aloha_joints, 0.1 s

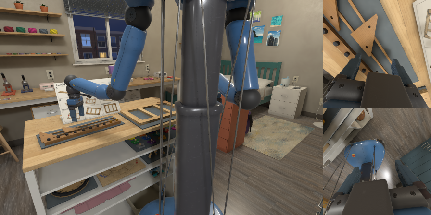R joints -4 -32 138 0 -107 4, 235 -205 115, 0 0 -100, 0 -100 0, 94. L joints 59 18 84 0 -103 22, 321 616 89, 1 0 -100, 99 -16 1, 81. Torso joints 747. Base. Camera -722 209 472, 94 -11 -31, -11 -99 -1
[1.033, 0.321, 1.469, 0.007, -1.791, 0.381, 0.86, -0.067, -0.555, 2.413, 0.000, -1.860, 0.071, 1.00, 0.747, 0.000, 0.000, 0.000]

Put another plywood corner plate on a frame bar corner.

[1.132, 0.357, 1.418, -0.003, -1.773, 0.262, 0.86, -0.066, -0.554, 2.412, 0.000, -1.860, 0.070, 0.99, 0.747, 0.000, 0.000, 0.000]
